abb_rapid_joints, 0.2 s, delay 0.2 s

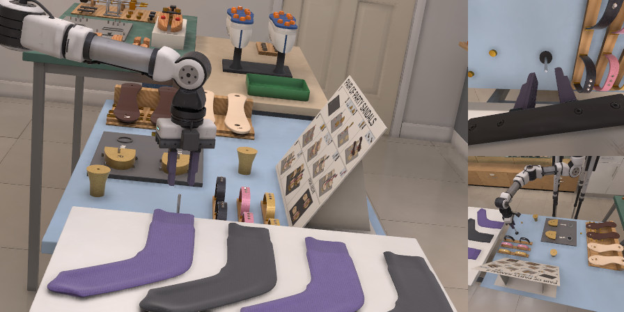R joints 75 92 -96 65 -85 85 -115, 714 -435 111, 0 1 -100, 97 26 0, 30. Torso joints 596. Base. Camera 703 -1860 687, 7 94 -34, 99 -3 12
MoveAbsJ [75.0,91.9,-96.5,65.1,-85.1,85.0,-115.3], vmax, fine, tool0;
g_MoveTo 29.7;
Set_torso [595.5];
Set_base [0.0,0.0,0.0];

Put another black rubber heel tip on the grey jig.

MoveAbsJ [74.7,90.0,-97.6,64.1,-86.3,83.1,-115.5], vmax, fine, tool0;
